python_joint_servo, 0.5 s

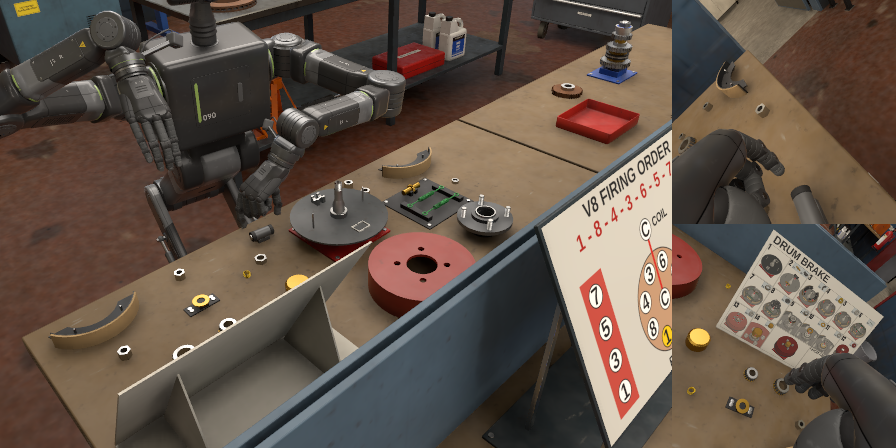R joints 130 64 -82 120 91 -96 57, 417 -261 1112, -1 0 -100, 100 -3 -1, 96, tips 15 -12 123, 21 106 124, 4 106 125, -13 107 122, -28 104 102. L joints 91 20 -84 100 92 -58 -11, 421 -81 883, 0 0 -100, -2 100 0, 48, tips 15 -4 124, 15 -90 125, 6 -43 75, -10 -40 66, -21 -39 60. Torso joints 211. Base. Camera 1436 -537 1639, -68 44 -58, 56 83 -3
right.servo_j([2.272, 1.117, -1.424, 2.091, 1.581, -1.676, 0.991])
right.gripper.move(0.096)
right.move_thumb(0.015, -0.012, 0.123)
right.move_index(0.021, 0.106, 0.124)
right.move_middle(0.004, 0.106, 0.125)
right.move_ring(-0.013, 0.107, 0.122)
right.move_little(-0.028, 0.104, 0.102)
left.servo_j([1.595, 0.353, -1.468, 1.747, 1.612, -1.017, -0.198])
left.gripper.move(0.048)
left.move_thumb(0.015, -0.004, 0.124)
left.move_index(0.015, -0.090, 0.125)
left.move_middle(0.006, -0.043, 0.075)
left.move_ring(-0.010, -0.040, 0.066)
left.move_little(-0.021, -0.039, 0.060)
torso.move(0.211)
base.move(0.000, 0.000, 0.000)

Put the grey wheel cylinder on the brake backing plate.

right.servo_j([2.273, 1.116, -1.425, 2.091, 1.580, -1.676, 0.991])
left.servo_j([1.543, 0.350, -1.495, 1.734, 1.565, -0.982, -0.215])
left.move_middle(0.006, -0.043, 0.074)
left.move_little(-0.021, -0.039, 0.059)
